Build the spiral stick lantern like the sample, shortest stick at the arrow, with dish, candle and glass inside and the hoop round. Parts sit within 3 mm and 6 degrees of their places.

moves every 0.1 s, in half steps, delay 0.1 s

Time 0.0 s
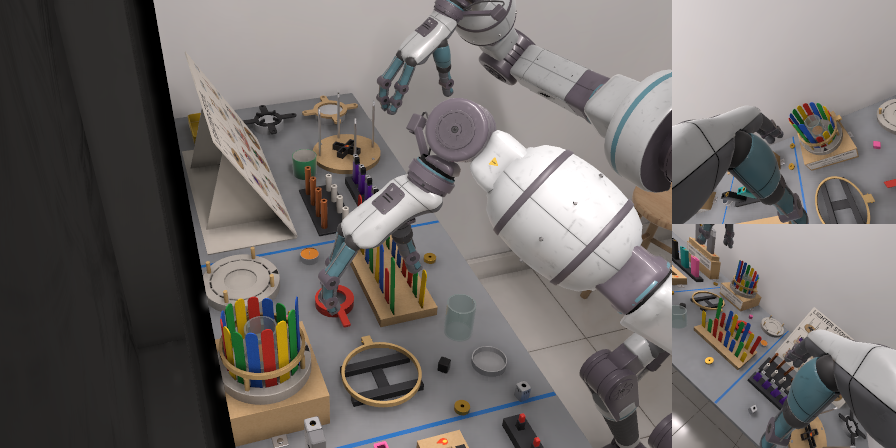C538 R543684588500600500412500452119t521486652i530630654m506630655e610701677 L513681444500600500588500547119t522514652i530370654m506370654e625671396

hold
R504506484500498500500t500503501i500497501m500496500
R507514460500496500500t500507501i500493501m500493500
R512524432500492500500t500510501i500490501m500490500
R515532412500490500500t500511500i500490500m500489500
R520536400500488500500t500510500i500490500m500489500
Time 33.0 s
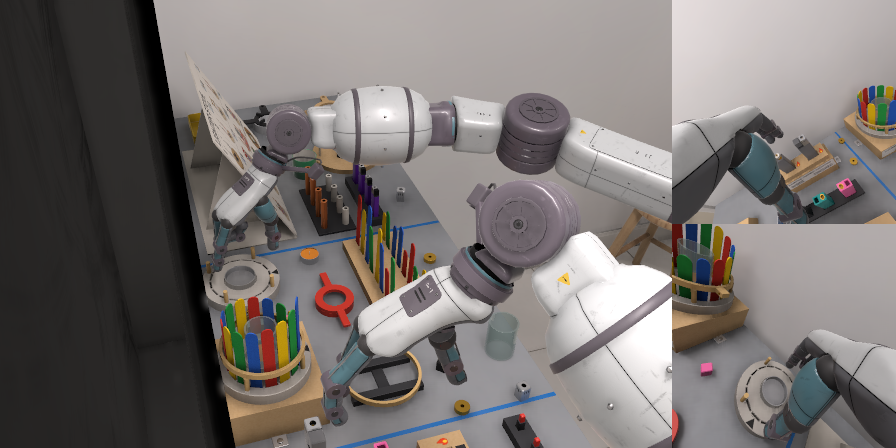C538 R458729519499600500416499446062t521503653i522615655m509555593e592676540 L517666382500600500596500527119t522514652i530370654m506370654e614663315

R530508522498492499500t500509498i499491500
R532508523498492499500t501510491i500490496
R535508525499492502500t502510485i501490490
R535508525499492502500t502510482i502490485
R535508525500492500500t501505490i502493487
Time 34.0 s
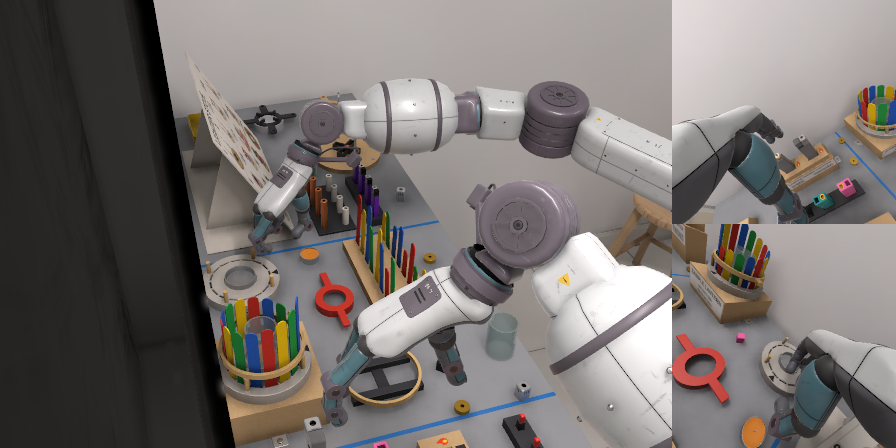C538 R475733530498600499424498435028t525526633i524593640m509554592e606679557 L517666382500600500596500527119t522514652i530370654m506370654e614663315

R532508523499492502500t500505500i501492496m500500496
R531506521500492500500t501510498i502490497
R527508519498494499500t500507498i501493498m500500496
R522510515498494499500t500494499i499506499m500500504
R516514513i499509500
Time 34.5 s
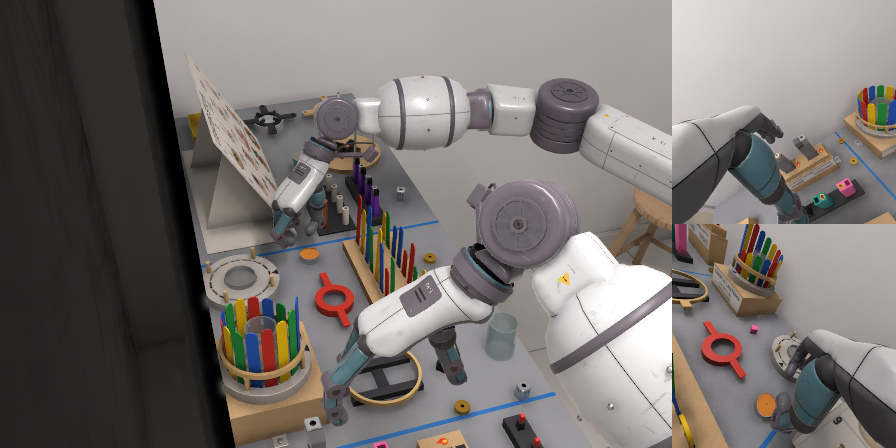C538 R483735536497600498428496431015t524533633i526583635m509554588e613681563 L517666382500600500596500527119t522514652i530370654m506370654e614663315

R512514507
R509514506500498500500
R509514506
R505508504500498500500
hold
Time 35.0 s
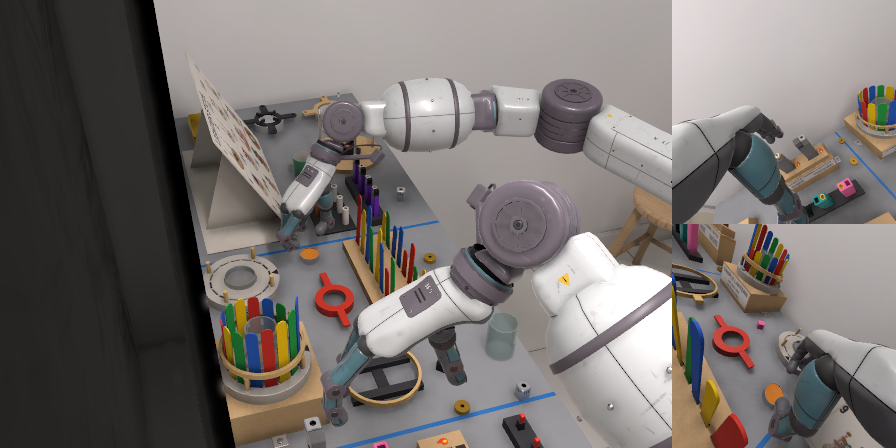C538 R486739538497600498430496429028t524524633i525592635m509554593e615682565 L517666382500600500596500527119t522514652i530370654m506370654e614663315

hold
hold
R501518498
R501536498
R500544500
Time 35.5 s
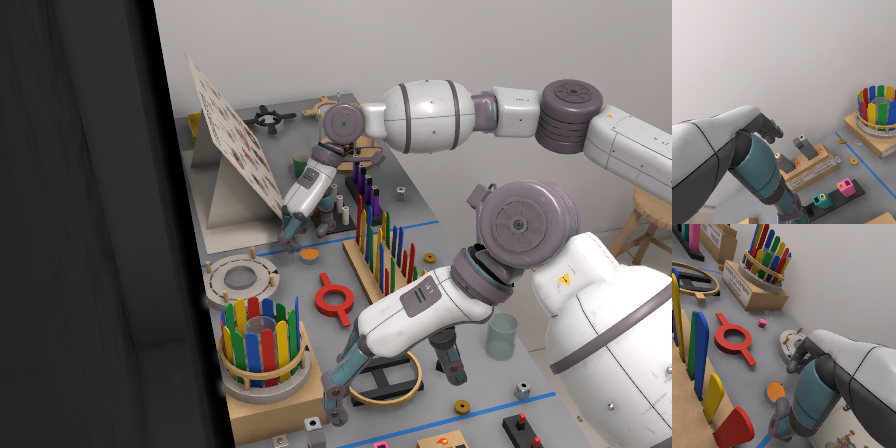C538 R486742537497600498430496429029t524524633i525592635m509554593e614683565 L517666382500600500596500527119t522514652i530370654m506370654e614663315

R500540500
R500534500
R500526500
R500514500
hold
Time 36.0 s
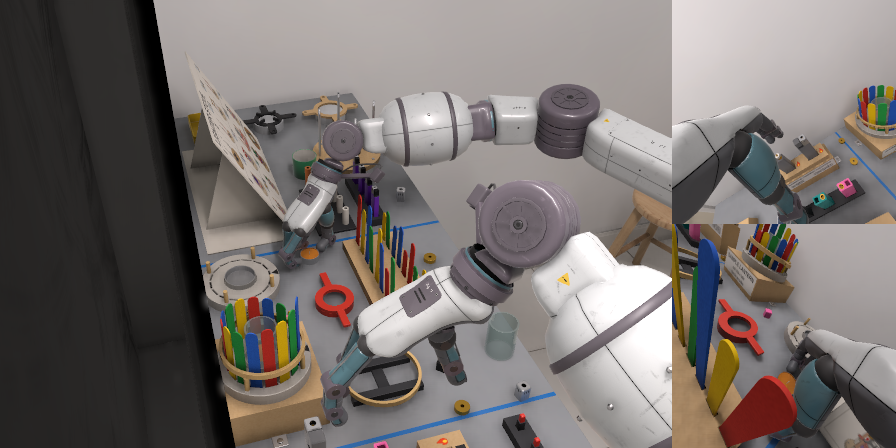C538 R486750538497600498430496429029t524524633i525592635m509554593e614685564 L517666382500600500596500527119t522514652i530370654m506370654e614663315

hold
R500504500t500500501
R500506500
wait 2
Rt500499501
hold
R500504500t500501501i500498500
R500492500t500505500i500495500
R500480500
R500480500t500505500i500495500
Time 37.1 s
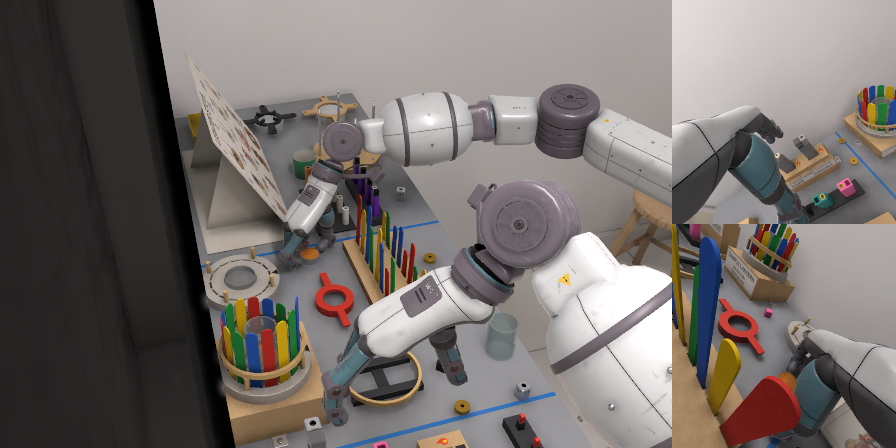C538 R486749537498600498430497429024t524527633i525589635m509554593e614684565 L517666382500600500596500527119t522514652i530370654m506370654e614663315

Ri501495500
R500500500t500502500i501495500
Rt500502500i501495500
Rt500502500i500495500
Rt500499500i500499500
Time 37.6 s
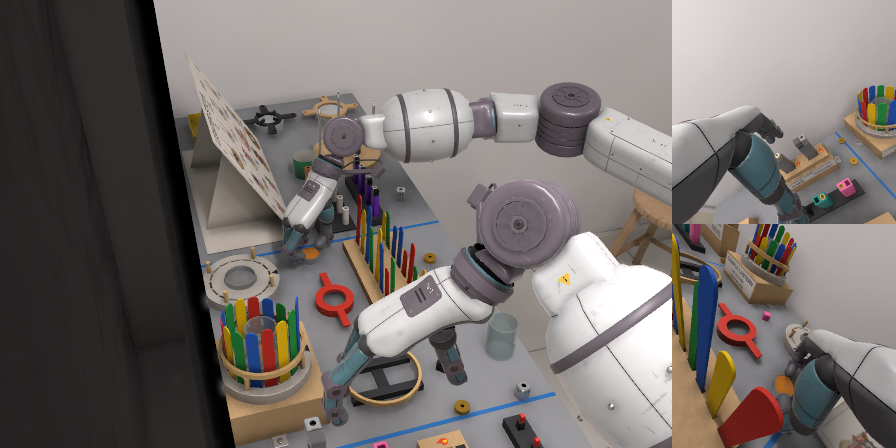C538 R486747537497600498430496429017t524531634i526582635m509554593e614684565 L517666382500600500596500527119t522514652i530370654m506370654e614663315

Rt500501499i500498499m500500499
Rt501504498i501497498m500499496
Rt501505498i501496498
Rt500506498i501494498m500500496
Rm500500496
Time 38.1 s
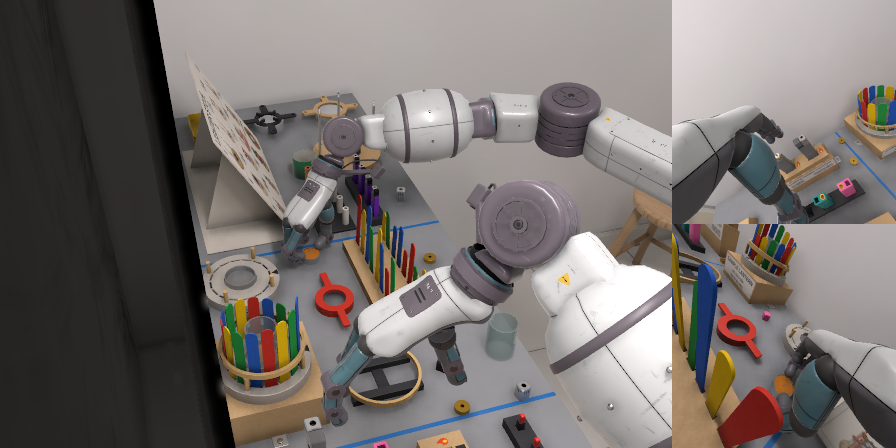C538 R486747537497600498430496429016t525532633i526582635m509554589e614684565 L517666382500600500596500527119t522514652i530370654m506370654e614663315

R500498500m500500496
R500486500i501493497m500500496
R495472496
R478466485500506500500m500500496
R455466472500510500500e467494470
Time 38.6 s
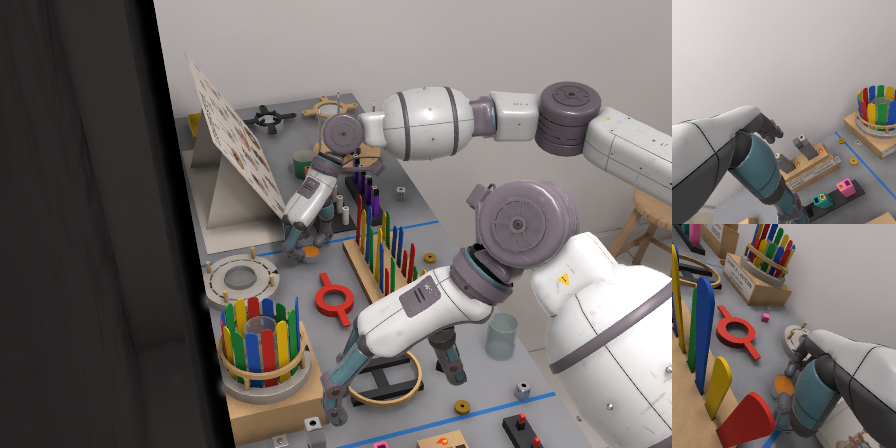C538 R485743537497600497430496429016t524532634i526582636m509554584e613683564 L517666383500600500596500527119t522514652i530370654m506370654e614663315

R433470458500514500500
R417474448500518500500m500501498
R411472443500520500500
R411472443502522501500
R416472446502520501500m500501499
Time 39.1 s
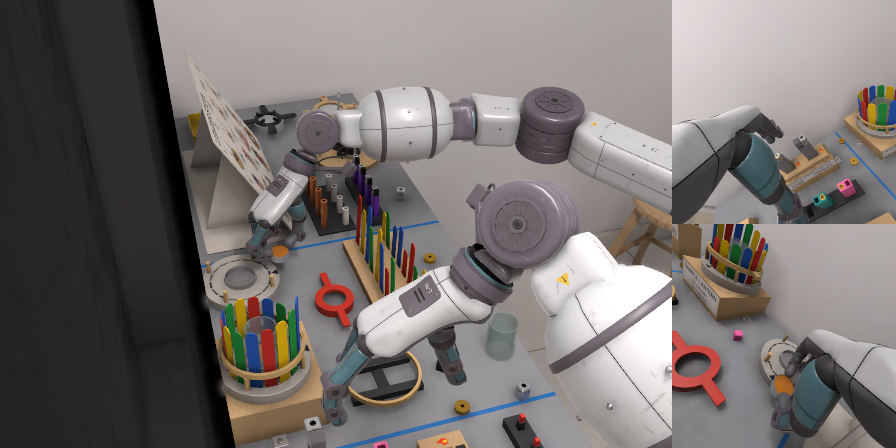C538 R469737527498600497421496438016t524532634i526582636m509555580e601680551 L517666382500600500596500527119t522514652i530370654m506370654e614663315

R423480450502518501500
R447504466502512501500
R472526485501508503500
R492526499
R499510504
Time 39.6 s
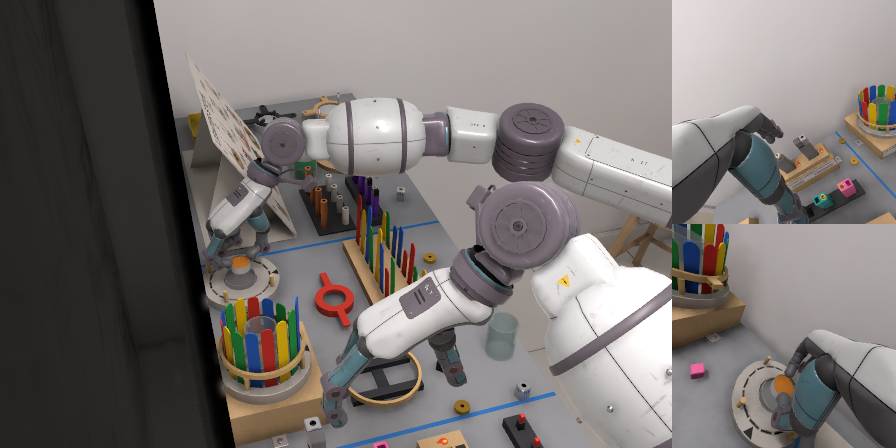C538 R453736517497600498414497450017t524532634i526582636m509556579e588680534 L517666382500600500596500527119t522514652i530370654m506370654e614663315

R500500500
hold
R499500497
hold
hold
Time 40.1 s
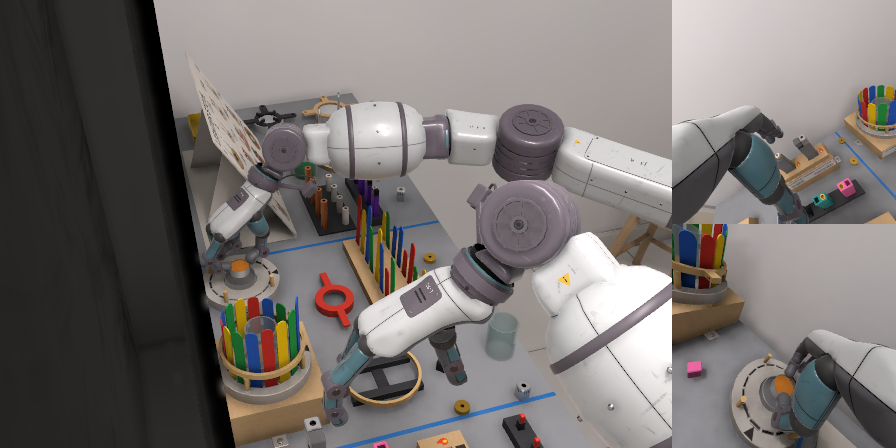C538 R453736517497600498414496450017t524532634i526582636m509556579e588680534 L517666382500600500596500527119t522514652i530370654m506370654e614663315

R499500502
hold
hold
hold
R501506498
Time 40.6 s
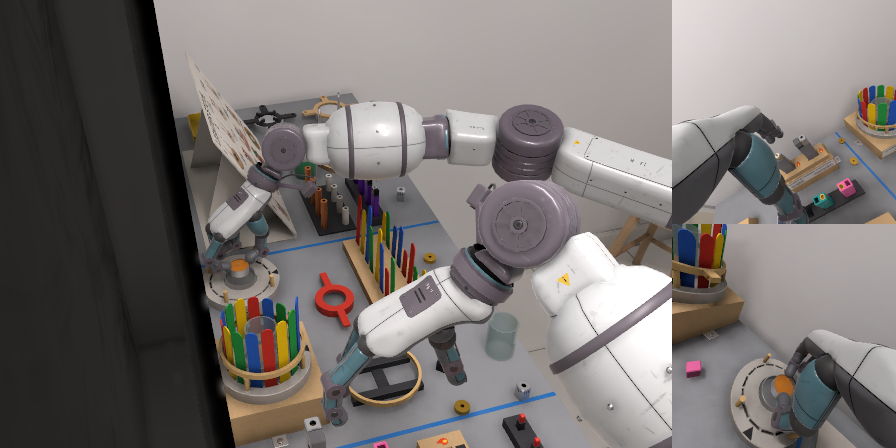C538 R453736517497600498414496450017t524532634i526582636m509556579e588680534 L517666382500600500596500527119t522514652i530370654m506370654e614663315

R501514498
R503522499
R500524500
R500520500
R500514500
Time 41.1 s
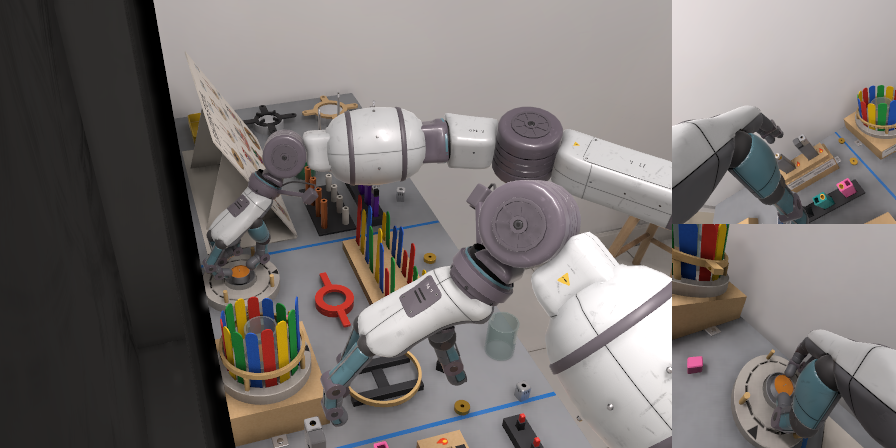C538 R453741517497600498414496450017t524532634i526582636m509556579e588682534 L517666382500600500596500527119t522514652i530370654m506370654e614663315

hold
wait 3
Rt500502499i501496499
Rt499500500i500499500
Rt500499500i500501500
hold
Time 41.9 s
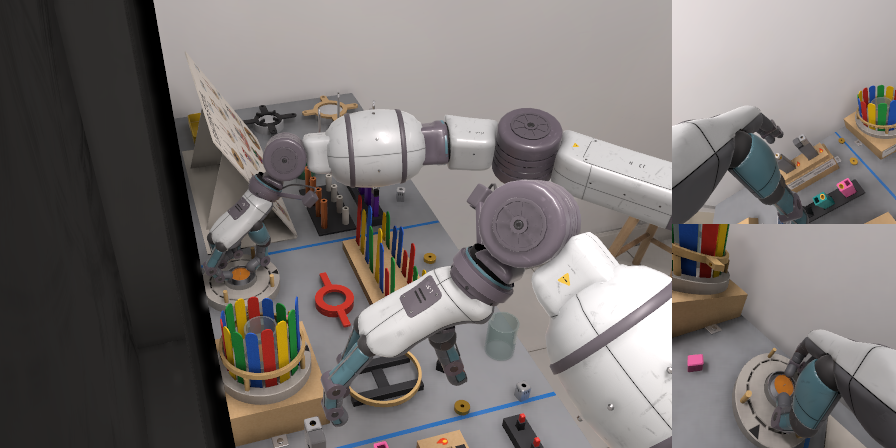C538 R453741517497600498414496450017t524532634i526583636m509556579e588682535 L517666382500600500596500527119t522514652i530370654m506370654e614663315

Rt500498500i500502500
Rt500497500i500502500
Rt500493501i499505500m500500501
Rt500491501i499507500m500499506
Rt500491501m500500507
Rt500494500i500503499m500500507
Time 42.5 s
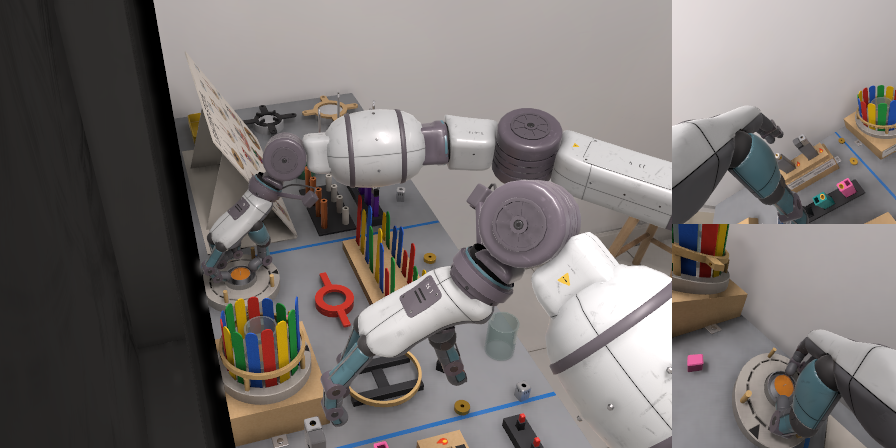C538 R453741517497600498414496450027t524525633i525589636m509555582e588682535 L517666382500600500596500527119t522514652i530370654m506370654e614663315

Rm500500507
Rm500499506
R500496500t501500500m500499505
R500486500
R500472500t501502500
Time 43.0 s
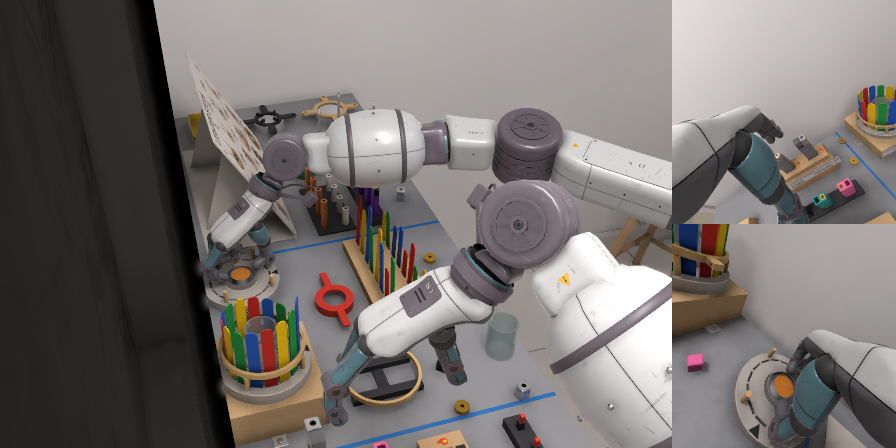C538 R453741517497600498414496450031t524521633i525591635m509554592e588682535 L517666382500600500596500527119t522514652i530370654m506370654e614663315

R500462500t500504500
R500458500
R500458500
R500468500
R500484500
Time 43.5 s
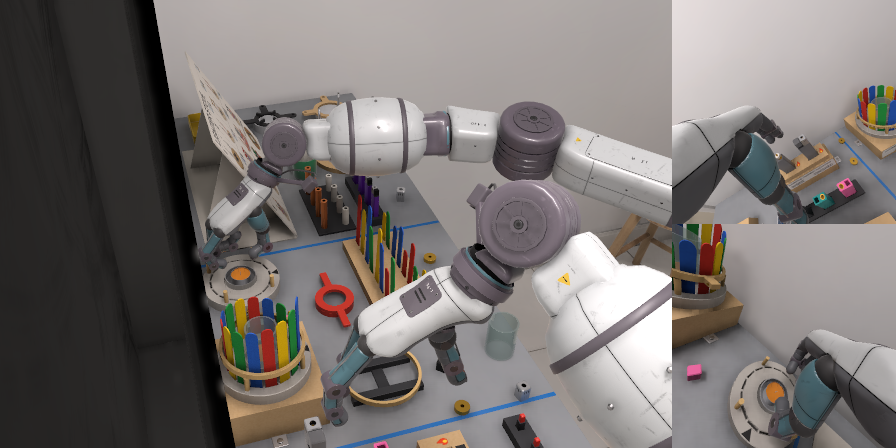C538 R453731517496600498414496450027t525525633i525591635m509554593e588677534 L517666382500600500596500527119t522514652i530370654m506370654e614663315

hold
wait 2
Rt499499502i499501503
Rt500494510i498509512
Rt500481518i497523518
Rt502469517i498530514
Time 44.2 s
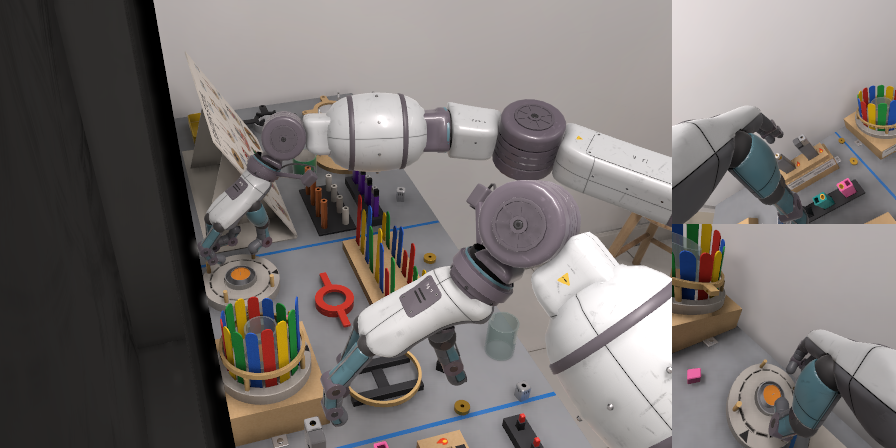C538 R453730517497600498414496450034t524521640i523597644m509554593e588677534 L517666382500600500596500527119t522514652i530370654m506370654e614663315

Rt500470509i499524506
Rt497481501
Ri500506499
Rt497496499
hold
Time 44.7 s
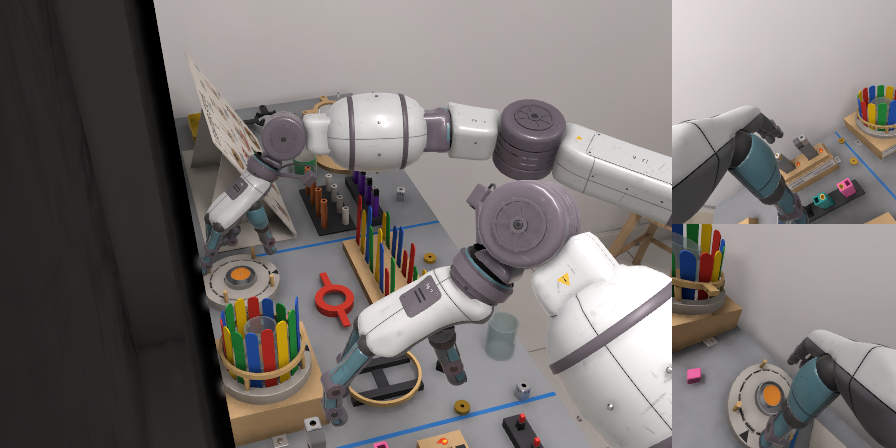C538 R453730517497600498414496450083t522488652i521628653m509554593e588677534 L517666382500600500596500527119t522514652i530370654m506370654e614663315

hold
hold
R500484500t500505501i500497501
R503466499t500508502i500493502
R505452498t500511502i500490502
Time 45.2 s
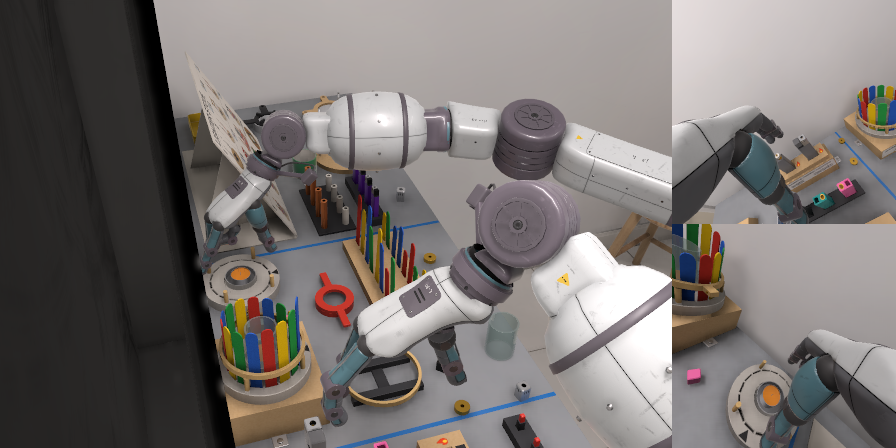C538 R453727517496600498414496450080t522489653i521626654m509554593e588676534 L517666382500600500596500527119t522514652i530370654m506370654e614663315

R511450500t500512501i500489501
R517446500500502500500i500490500
R526444499500504500500i500490500
R539448498500508500500t500503498i500490499
R552458499500508500500t500506499i500490499
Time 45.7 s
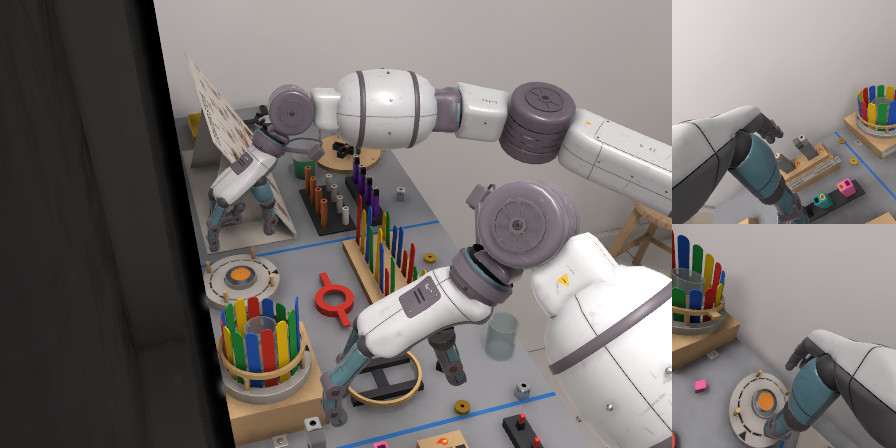C538 R457715516496600498413496451060t522502654i521610655m509554593e591670537 L517666382500600500596500527119t522514652i530370654m506370654e614663315

R560466500500510500500t500509500i500490500
R565472500500510500500t500510500i500490500
R567480498500510500500t499511500i500489500
R570488497498510499500t500510500i501489500
R570492497498512499500t500510500i501489500
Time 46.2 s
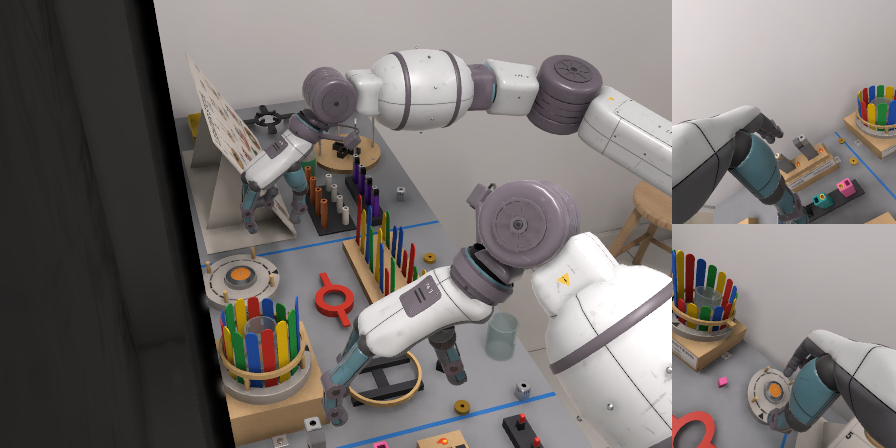C538 R474708516495600499408495460036t521517653i522592654m509554593e609665557 L517666382500600500596500527119t522514652i530370654m506370654e614663315

R570492497498512499500t500510500i501489500e557514552
R571490495500512500500t500510500i501489500
R572492498500510500500t500510500i501496500
R570490497500510500500t500510500i500496500
R572492498498512499500t500503500i500500501
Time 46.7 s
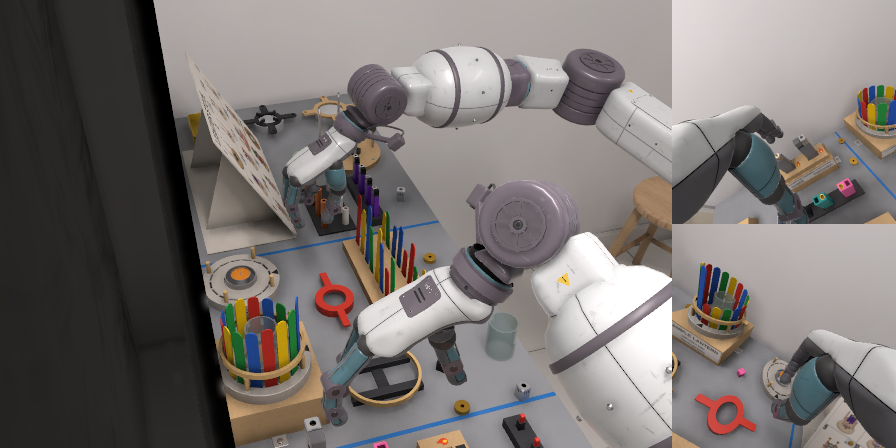C538 R492706515494600499405493470015t521532653i523580655m509554593e624669569 L517666382500600500596500527119t522514652i530370654m506370654e614663315

R571492495498512499500t500507498i501490498m500500499
R572492498501512498500t500501500i500499500m500501500
R570492497501510498500t500504500i500499500
R570492497500510500500i500503501m500500501
R570492497500510500500t500507498i501493498m500500499
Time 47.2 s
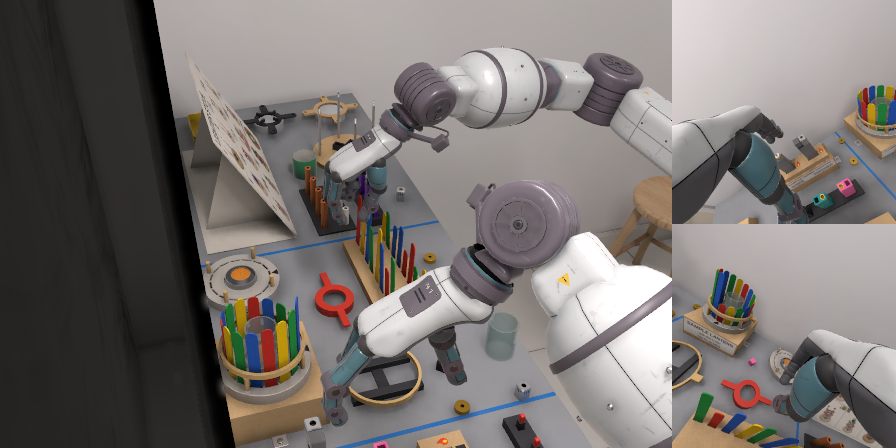C538 R509703514493600499403493479009t522536653i524577655m509555593e634674576 L517666382500600500596500527119t522514652i530370654m506370654e614663315

R570492497500512500500t502517495i503483494m500499496
R570494497499512497500t500500501i500502500m499500500
R568498497499510497500
R562508496501510498500m500500503
R555518498500508500500i499504501
